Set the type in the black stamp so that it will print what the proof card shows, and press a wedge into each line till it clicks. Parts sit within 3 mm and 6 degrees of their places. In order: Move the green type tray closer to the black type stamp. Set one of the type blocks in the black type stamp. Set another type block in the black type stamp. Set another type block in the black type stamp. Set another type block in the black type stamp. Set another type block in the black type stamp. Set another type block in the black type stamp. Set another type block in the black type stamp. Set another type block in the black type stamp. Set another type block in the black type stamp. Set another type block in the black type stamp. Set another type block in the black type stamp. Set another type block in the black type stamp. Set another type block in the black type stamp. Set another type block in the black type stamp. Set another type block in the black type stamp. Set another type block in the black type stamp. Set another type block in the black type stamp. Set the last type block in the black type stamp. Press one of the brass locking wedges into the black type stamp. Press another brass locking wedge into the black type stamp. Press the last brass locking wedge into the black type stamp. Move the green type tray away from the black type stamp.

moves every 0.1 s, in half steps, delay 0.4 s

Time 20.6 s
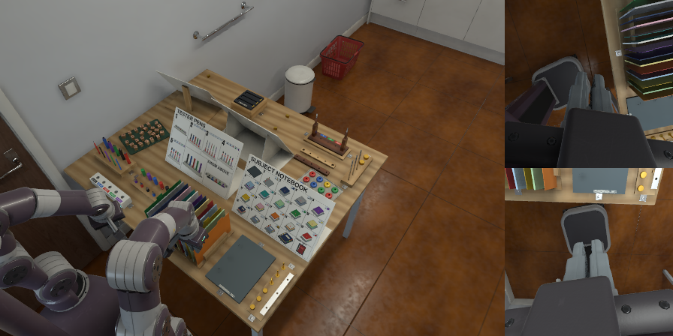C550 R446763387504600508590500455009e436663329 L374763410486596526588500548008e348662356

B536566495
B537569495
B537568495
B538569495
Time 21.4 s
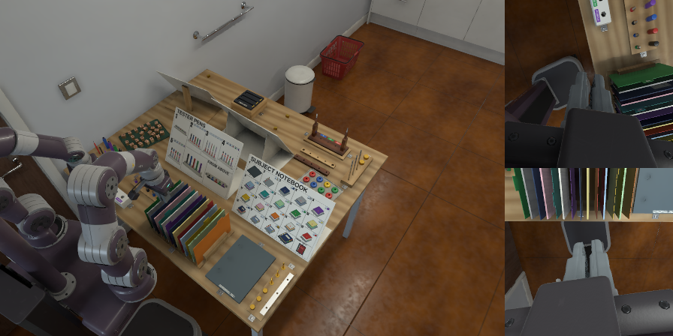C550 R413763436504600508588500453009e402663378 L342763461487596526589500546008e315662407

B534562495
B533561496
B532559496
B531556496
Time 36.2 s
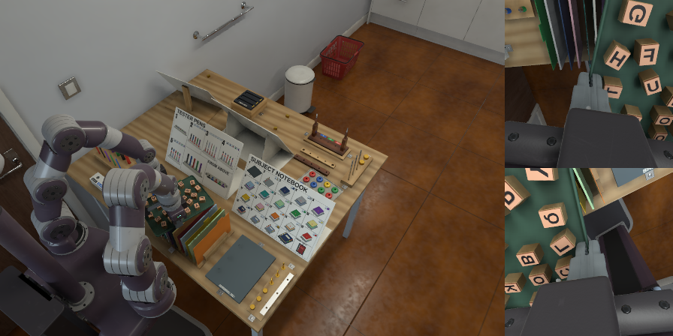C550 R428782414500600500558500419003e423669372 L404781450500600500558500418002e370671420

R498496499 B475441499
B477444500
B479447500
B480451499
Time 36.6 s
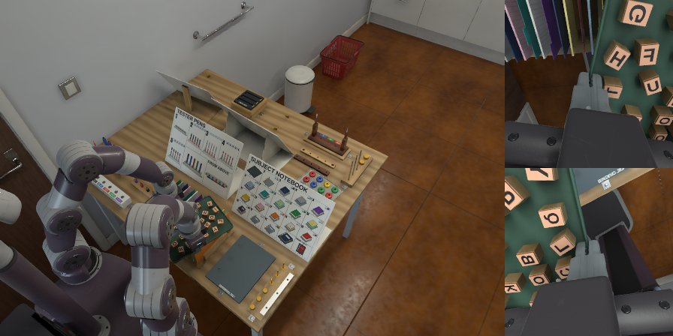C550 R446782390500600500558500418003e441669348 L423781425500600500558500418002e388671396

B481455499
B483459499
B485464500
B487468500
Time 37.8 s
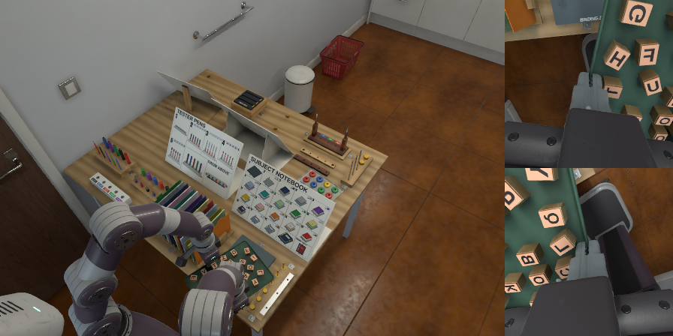C550 R478782344500600500558500418003e473669303 L455781380500600500557500418002e420671351

B499482514
B499475520
B499469524
B499463529
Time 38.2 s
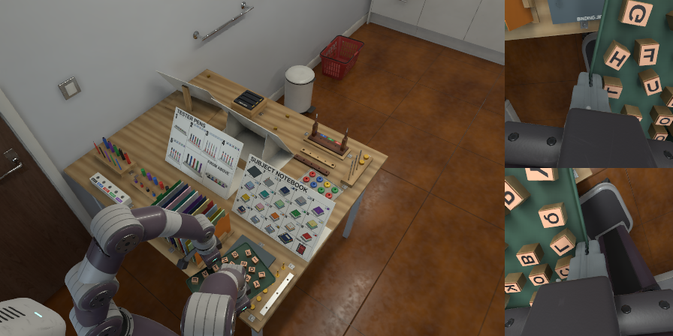C550 R479782344500600500558500419003e475669301 L456782379500600500558500418002e421671349

B499458533
B500452538
B500447542
B499442545
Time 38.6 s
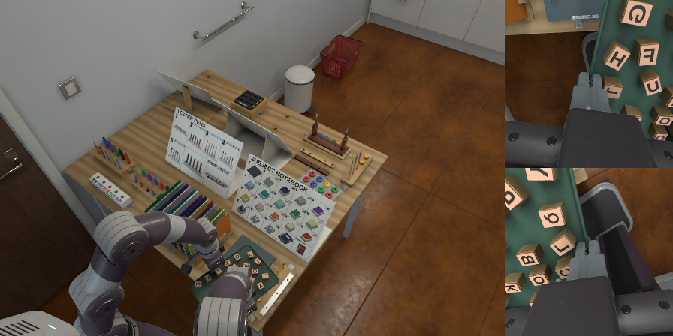C550 R484782341500600500562500422003e482669298 L459781375500600500562500421002e426671344

B499439548
L502496496 B500434552
B500432554
B500428556
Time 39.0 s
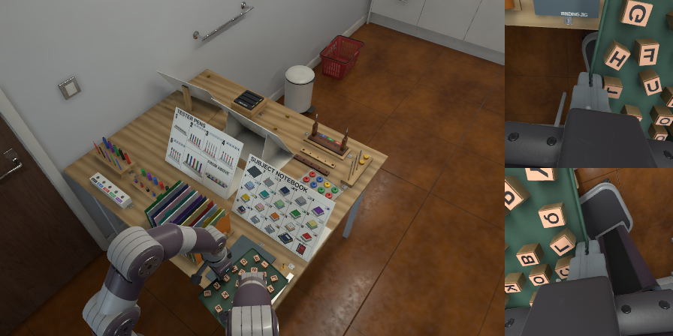C550 R494782337500600500570500429003e497669295 L466782368500600500570500428002e436671334

B500427557
B501424559
B501424560
B500423561
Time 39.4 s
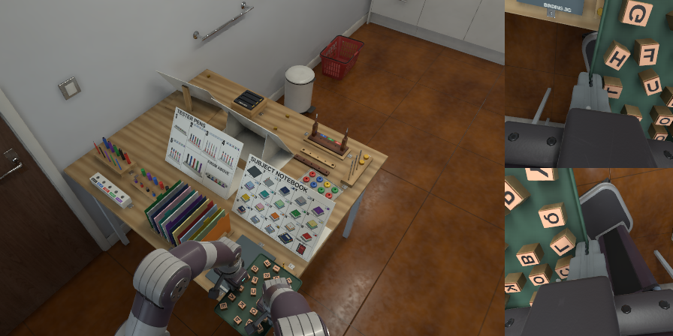C550 R509782333500600500580500440003e518669291 L477781360500600500580500439002e453671321

B500422561
B500424560
B501425559
B501426558
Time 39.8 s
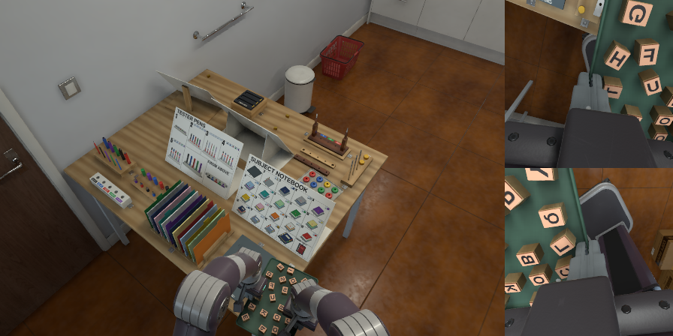C550 R528782331500600500589500454003e543669292 L491781352500600500589500454002e473671311

B500428556
B500432554
B500434552
B500439548
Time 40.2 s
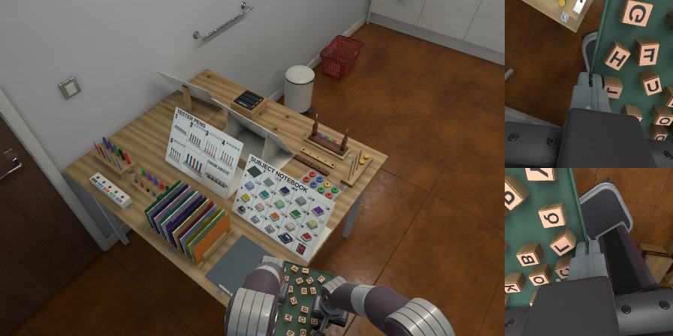C550 R546782333500600500596500470003e568669297 L506781347500600500595500470002e496671303

B499443545
B499447542
B499452538
B500457533
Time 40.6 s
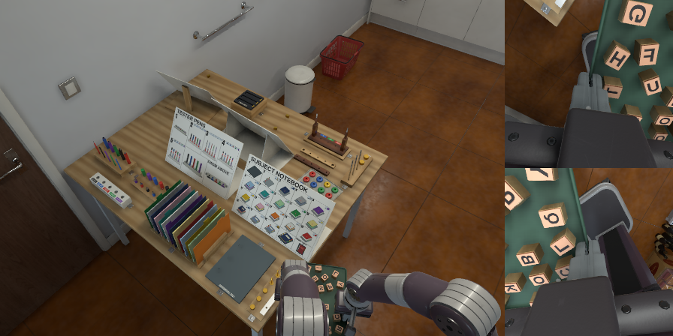C550 R563782338500600500599500486003e590669305 L521781345500600500599500485002e518671300

B500463529
B499469524
B499475520
B499481515
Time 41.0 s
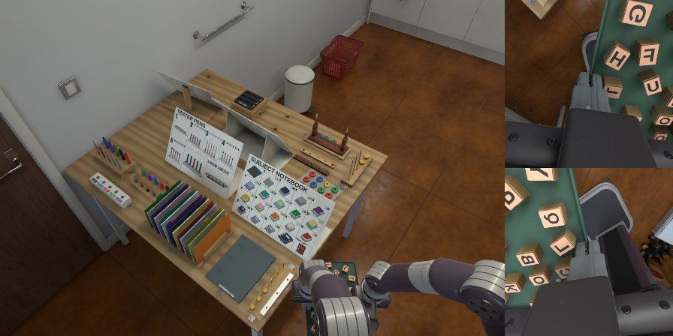C550 R575782343500600500600500498003e605669314 L532781345500600500600500498002e535671300

B500488510
B500494504
hold
hold
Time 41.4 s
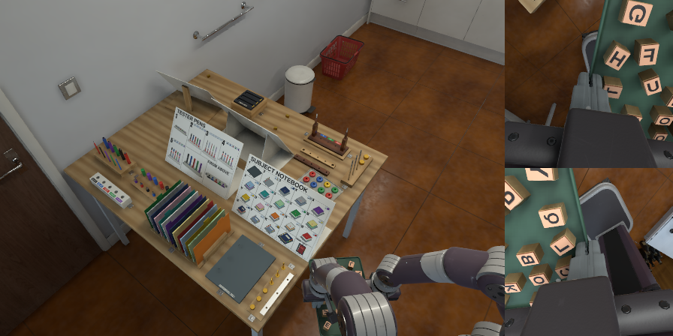C550 R582782347500600499600500505003e614669320 L539781346500600500600500505002e545671301

hold
hold
hold
hold
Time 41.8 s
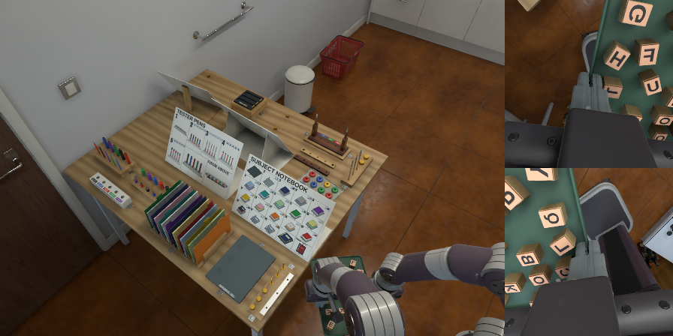C550 R583782348500600499600500507003e616669322 L541781346500600500600500507002e547671301

hold
hold
hold
B500499501
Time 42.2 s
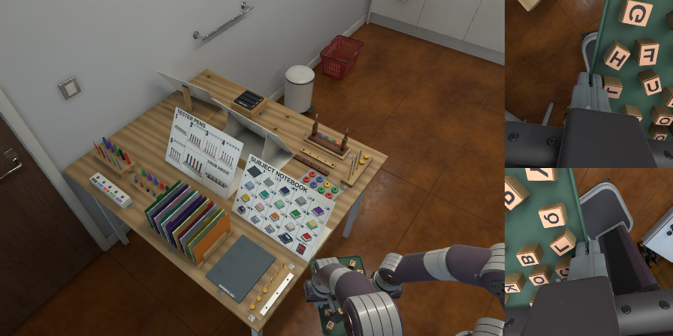C550 R583782347500600500600500507003e616669322 L541781346500600500600500507002e547671301

B501496502
B502492503
B502489504
B503485505
B504481507
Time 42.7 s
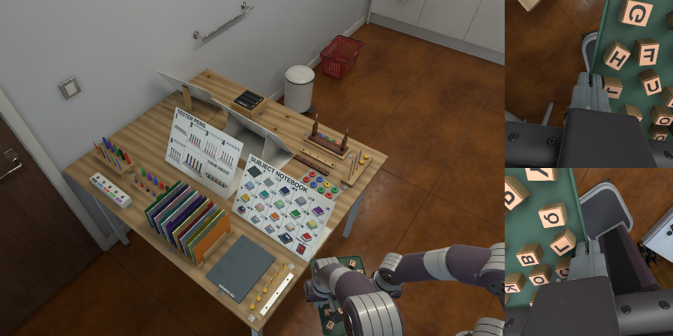C550 R583782348500600500600500507003e616669322 L540781346500600500600500507002e547671301

B504478509
B505475510
B506472511
B507468513
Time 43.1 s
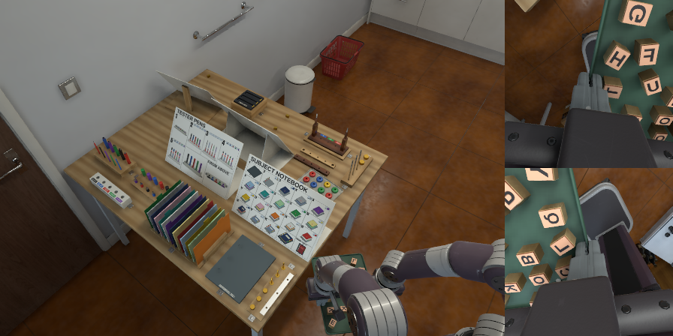C550 R584782349500600500600500508003e619669325 L542781348500600500600500508002e550671303

B507465514
B508462515
B508458516
B509455518
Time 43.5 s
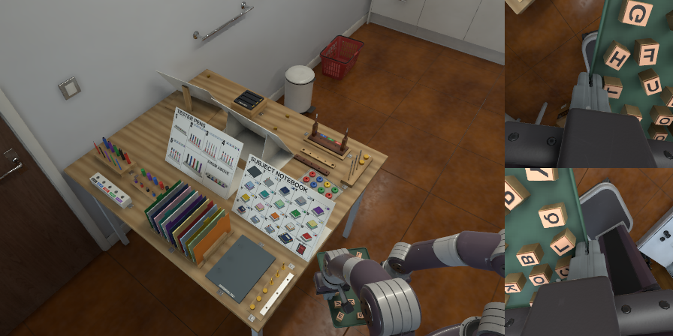C550 R591782356500600500599500511003e626669332 L549781353500600500599500511002e558671308

B510453519
B511450520
B511447521
B511444522
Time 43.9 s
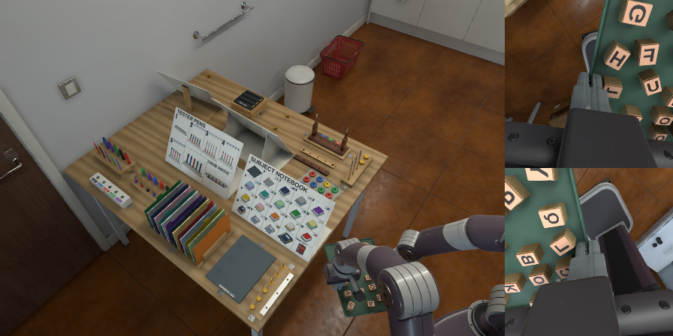C550 R600782365500600500599500515003e636669343 L558781361500600500599500515002e569671316

B512441523
B513440523
B514438524
B514436525
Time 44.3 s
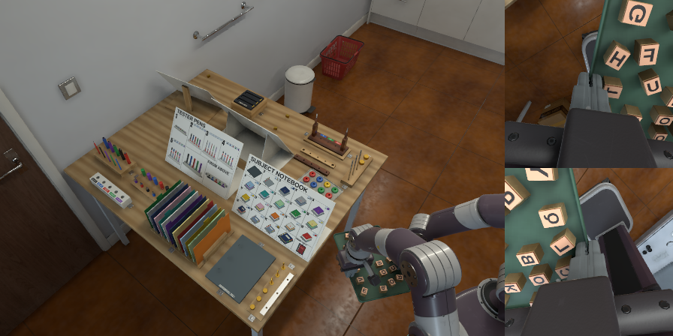C550 R611782378500600500598500521003e648669358 L569781371500600500598500521002e582671328

B514433527
B515432527
B516430528
B516429528
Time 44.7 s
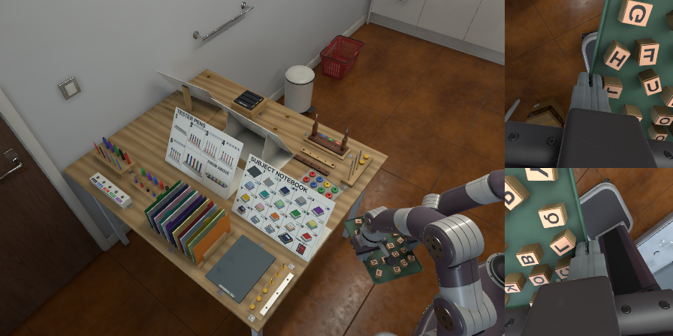C550 R623782395500600500596500528003e661669377 L582781385500600500596500527002e598671342

B516427529
B516426529
B516425530
B516424530
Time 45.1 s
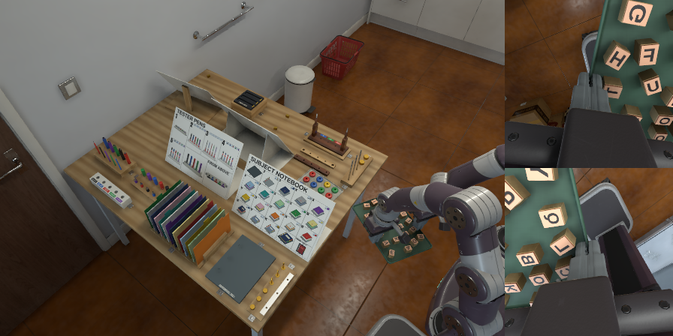C550 R636782415500600500594500535003e675669400 L595781402500600500594500535002e615671361

B517423530
B517422531
B517422531
B517421531
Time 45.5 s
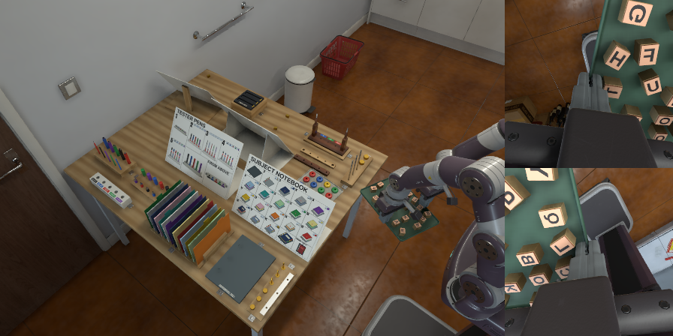C550 R647782438500600500590500543003e688669426 L608781421500600500591500542002e631671382

B518421531
B518422531
B517422531
B517422531
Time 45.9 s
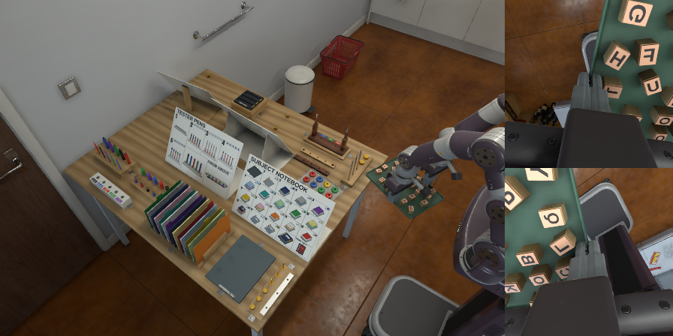C550 R656782459500600500587500550003e699669454 L619781440500600500587500549002e646671405

B517423531
B517423530
B516425529
B516426529
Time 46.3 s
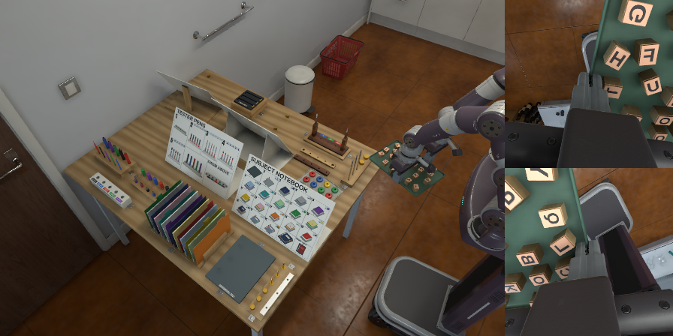C550 R665782488500600500581500558003e707669484 L630781465500600500582500558002e659671430

B516426529
B516428529
B516430528
B515431528
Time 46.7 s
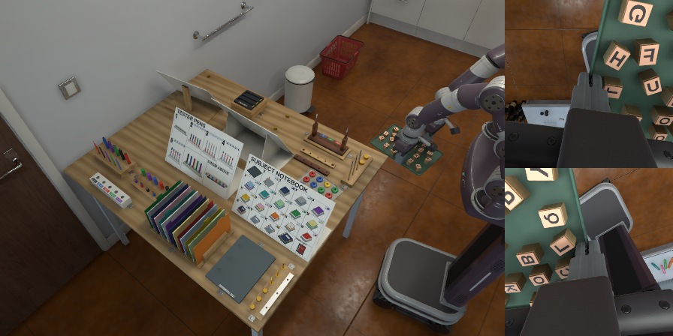C550 R671782511500600500577500564003e713669514 L637781485500600500577500564002e670671456

B515433527
B514434526
B514436525
B513439524
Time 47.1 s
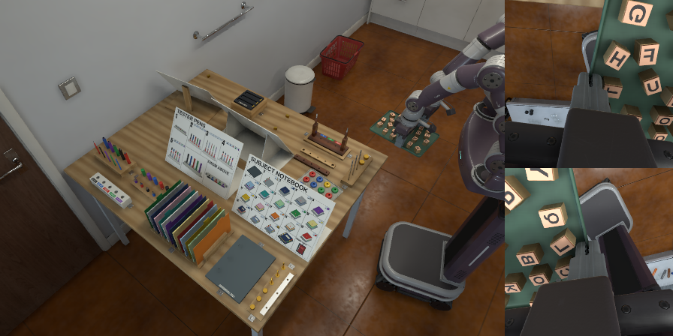C550 R674782539500600500570500571003e716669542 L643781510500600500570500571002e678671481

B513441523
B512444522
B511447521
B510449520
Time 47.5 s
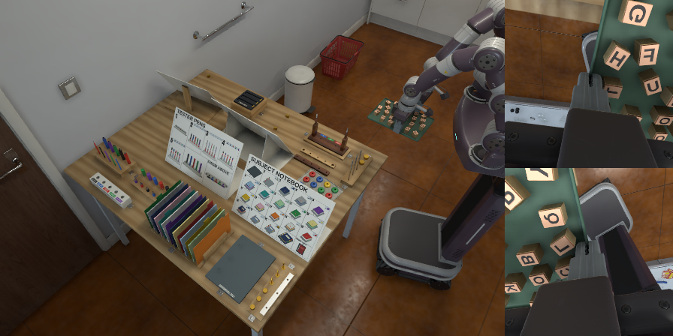C550 R675782559500600500565500576003e717669568 L646781528500600500566500576002e684671504

B510451519
B510454518
B509457517
B508461516
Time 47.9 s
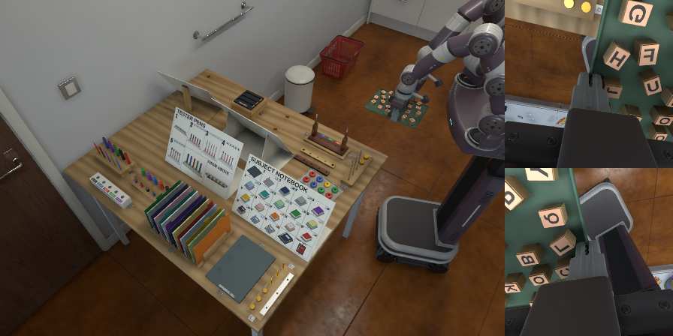C550 R674782582500600500559500580003e716669590 L648781549500600500560500580002e687671524

B508463515
B507467513
B506470512
B505473510
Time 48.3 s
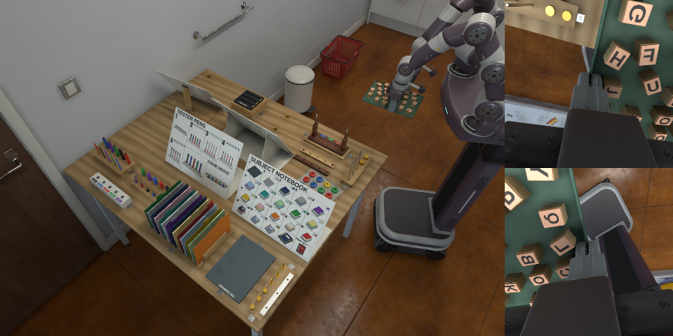C550 R674782596500600500556500583003e714669608 L649781562500600500556500583002e688671541

B505477509
B504480508
B503484506
B502487505
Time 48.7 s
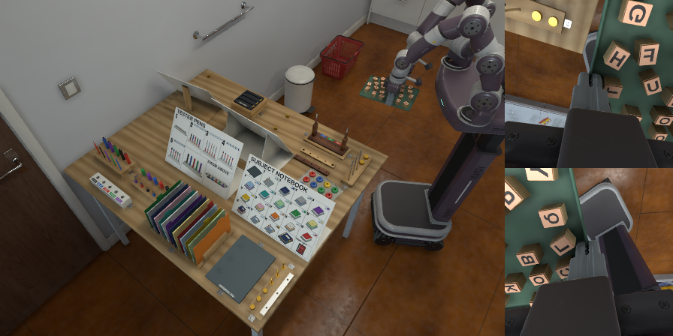C550 R672782609500600500552500586003e712669622 L648781574500600500552500585002e689671553

B502491504
B501494502
hold
hold
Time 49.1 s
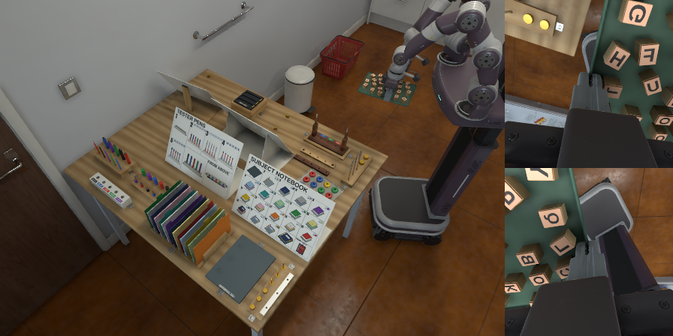C550 R671782616500600500550500587003e711669630 L648781580500600500550500586002e689671561

hold
hold
B502498501
L502498501500500500500 B505494503
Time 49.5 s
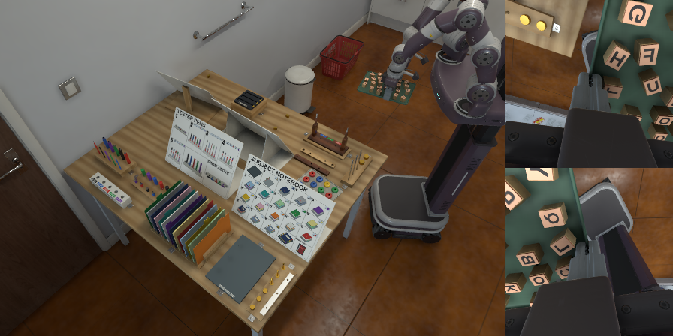C550 R670782619500600500549500587003e710669632 L648781583500600500550500587002e689671563

B509490505
B513487506
B518483508
B521479509
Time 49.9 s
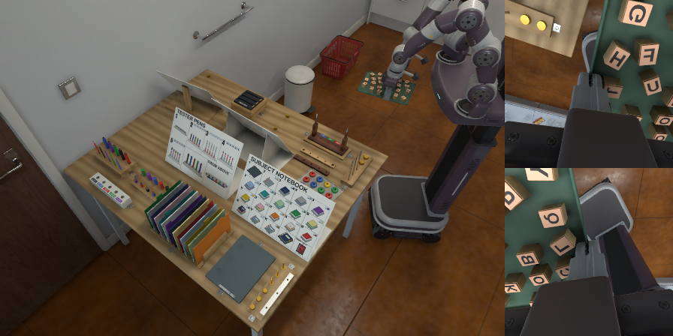C550 R670782618500600500549500587003e710669632 L648781582500600500549500587002e689671563

B524475511
B527472513
B531468515
B535465516
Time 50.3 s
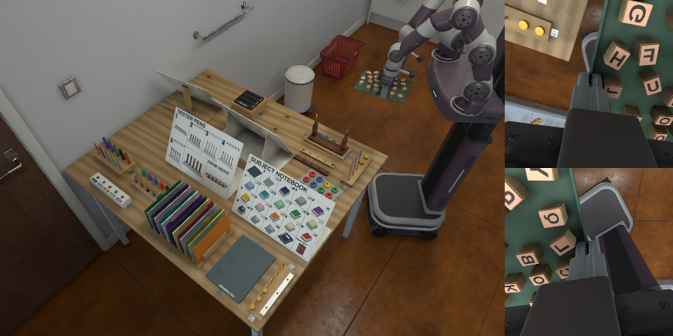C550 R667782622500600500548500588003e705669637 L645781586500600500548500588002e685671568

B538463517
B540460519
B543457520
B546454522
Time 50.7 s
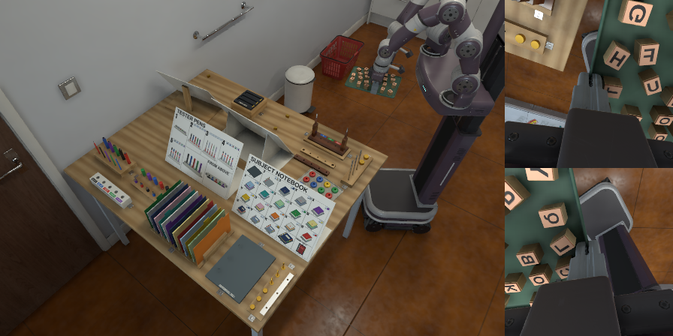C550 R655782632500600500544500590003e693669649 L634781595500600500545500589002e676671579

B547453522
B549451523
B551449524
B553448525
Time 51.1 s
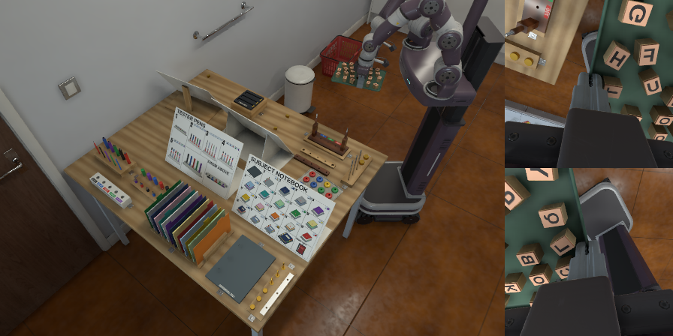C550 R638782645501600500539500592003e676669664 L619781607500600500540500592002e662671593

B553448525
B555446525
B555445525
B555445526
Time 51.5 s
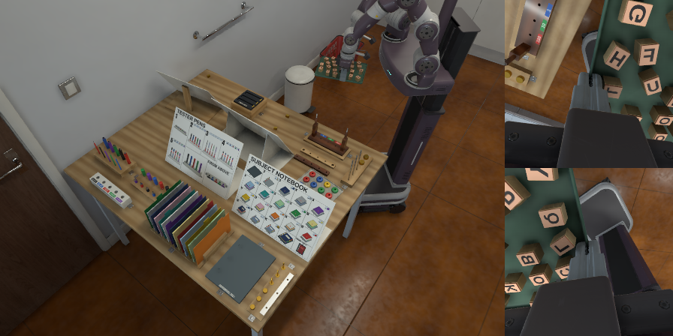C550 R619782659501600500534500594003e653669681 L603781620500600500535500594002e644671610

B556445526
B556445526
B555446525
B554446525
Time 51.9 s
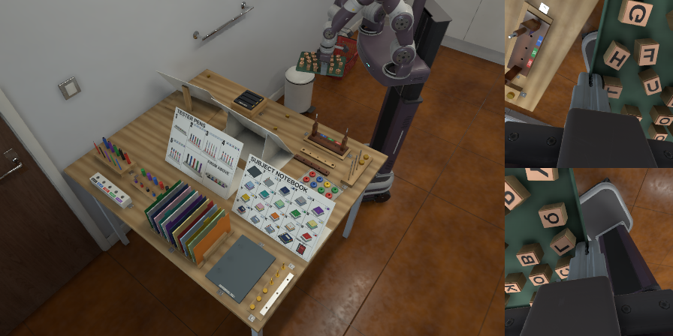C550 R594782674501600500527500596003e626669699 L581781634500600500528500596002e623671627

B553447525
B551449524
B550450523
B548452523
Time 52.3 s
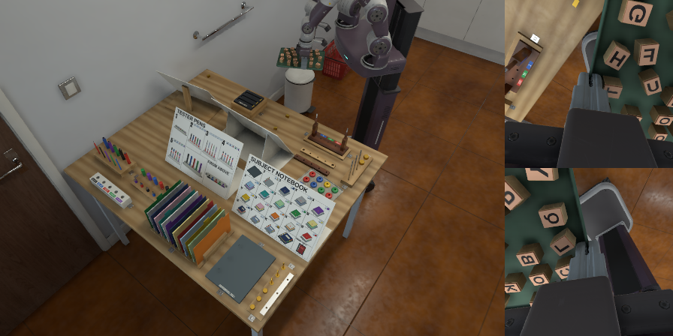C550 R565782689501600500519500598003e598669715 L555781648501600500520500598002e600671642

B547454522
B544457520
B541459519
B538462518
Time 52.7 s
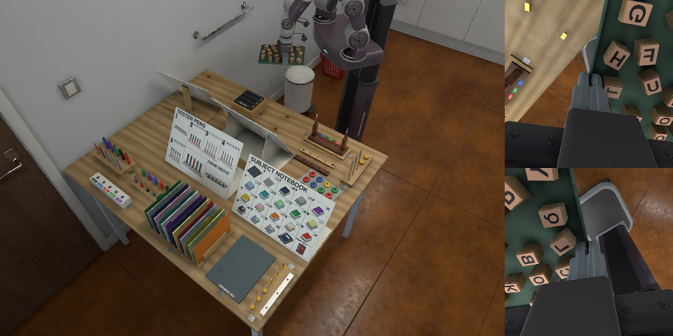C550 R539782700501600500512500599003e571669728 L532781658501600500513500599002e578671656

B536464517
B532468515
B529471514
B525474512
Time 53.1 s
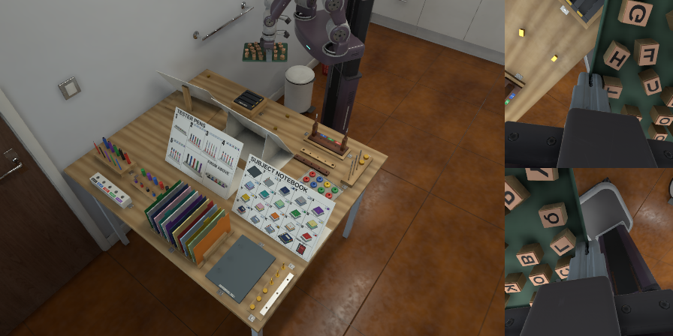C550 R516782707501600500506500600003e546669737 L511782665501600500507500600002e558671666

B522477510
B519481509
B515485507
B511488505
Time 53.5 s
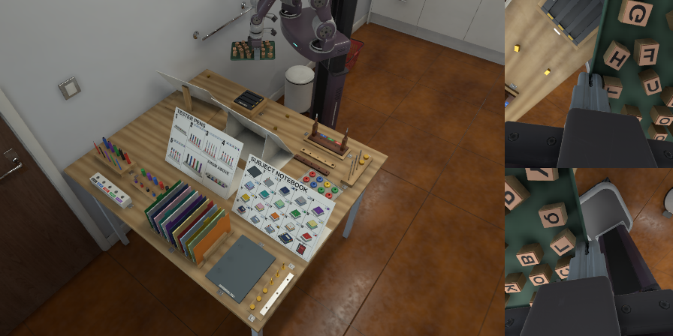C550 R499782712501600500501500600003e528669743 L496781670501600500502500600002e542671673

B507492503
hold
hold
hold
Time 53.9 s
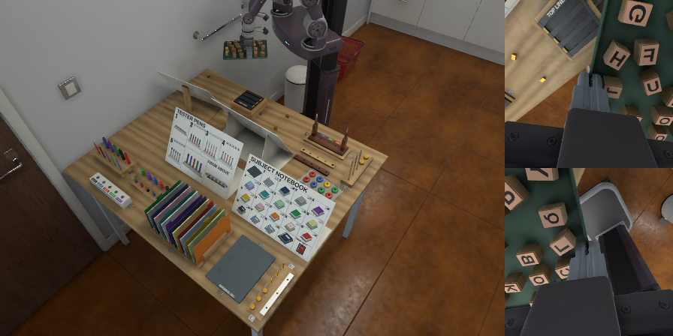C550 R489782715501600500499500600003e517669747 L487781673501600500499500600002e533671676

hold
hold
hold
hold
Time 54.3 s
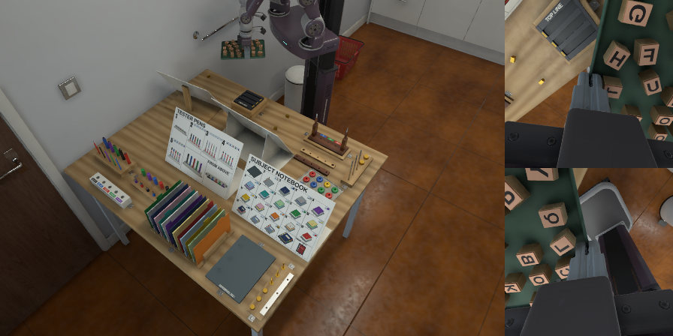C550 R486782715501600500498500600003e514669747 L485781673501600500499500600002e531671677

hold
hold
R504500502 L504500502
R502512501e500514500 L502512501e500514500
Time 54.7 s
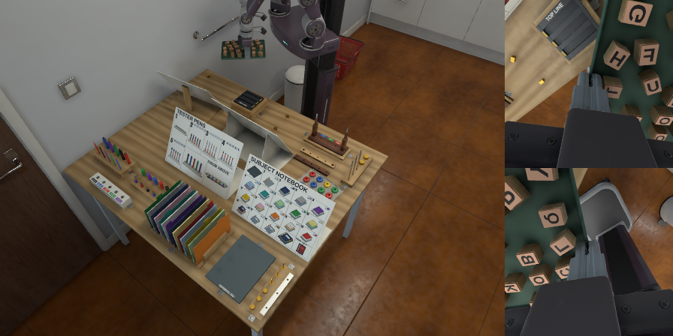C550 R486782715501600500498500600003e514669747 L485782673500600500499500600002e531671677

R502528501e500532500 L502528501e500532500
R502542501e500544500 L502544501e500544500
R502550501e495548496 L502550501e496548500
R502550501e495548496 L502550501e494548499
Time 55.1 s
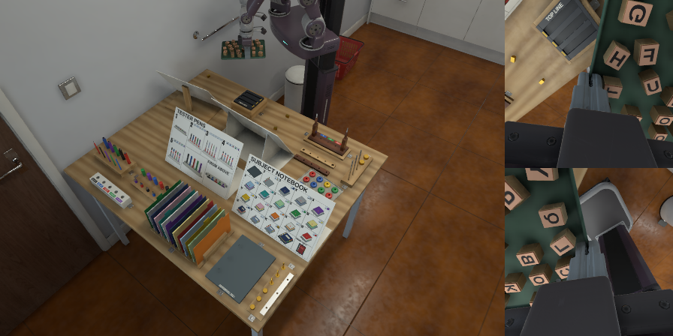C550 R487782715501600500498500600003e514669747 L486782673500600500499500600002e531671677

R502544501e498544499 L502544501e498544499
R502538501e502542501 L502538501e502542501
R504530502e506538507 L504530502e508538501
R502516501e507526510 L504516502e509526500
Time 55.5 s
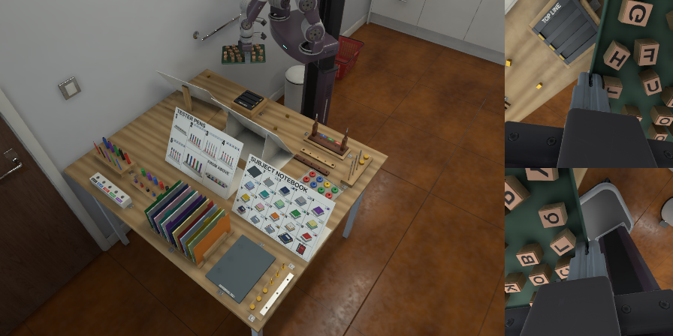C550 R487789715501600500498500600003e513677746 L485789673500600500499500600002e530680677

hold
R502498501
hold
hold
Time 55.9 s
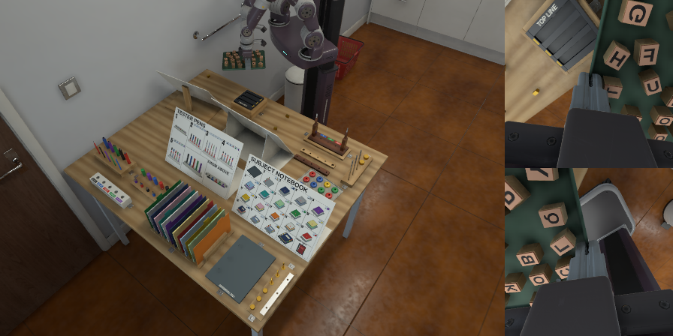C550 R487799715501600500498500600003e513686747 L485799673500600500499500600002e530688677

R495506502500504500500 L490506502500504500500
R488516503500508500500 L477516503500508500500
R477530503499514502500 L459528504500512500500
R468540503499518502500 L441540505499518502500
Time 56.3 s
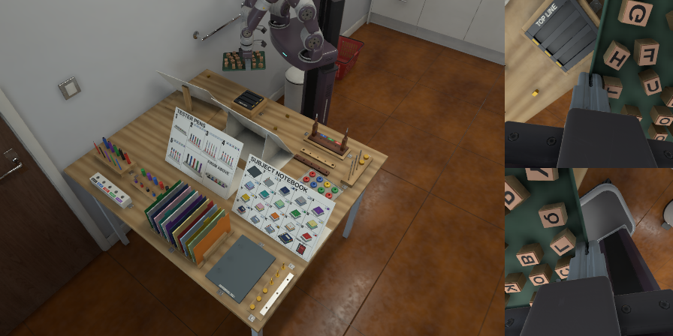C550 R487800715501600500498500600003e514687747 L486800673500600500499500600002e531690677

R458552501499524502500 L425552506499522502500
R453560503501526503500 L415560508499526502500
R451564502501528503500 L412564511499528502500
R451562502499530502500 L412564511499528502500
